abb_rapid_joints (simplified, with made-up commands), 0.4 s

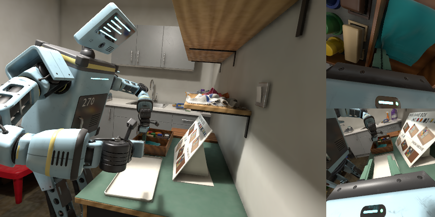R joints 50 64 -48 98 -30 68 -94, 407 -229 1021, -9 98 -17, 100 9 1, 39. L joints 87 67 -110 128 -123 76 73, 297 327 829, -1 15 -99, 5 -99 -15, 2. Torso joints 486. Base. Camera 613 -847 1259, -17 97 -15, 98 18 9
T_ROB_R: MoveAbsJ [49.6,64.3,-47.6,97.8,-30.2,68.0,-94.0], v10, fine, tool0;
T_ROB_R: g_MoveTo 38.9;
T_ROB_L: MoveAbsJ [86.9,66.5,-109.9,128.4,-123.0,75.7,73.5], v10, fine, tool0;
T_ROB_L: g_MoveTo 2.3;
Set_torso [485.5];
Set_base [0.0,0.0,0.0];

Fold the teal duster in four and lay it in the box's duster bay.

T_ROB_L: MoveAbsJ [86.9,65.9,-109.8,129.0,-123.3,76.6,74.6], v10, fine, tool0;
T_ROB_L: g_MoveTo 14.3;
Set_base [0.1,-0.2,0.0];
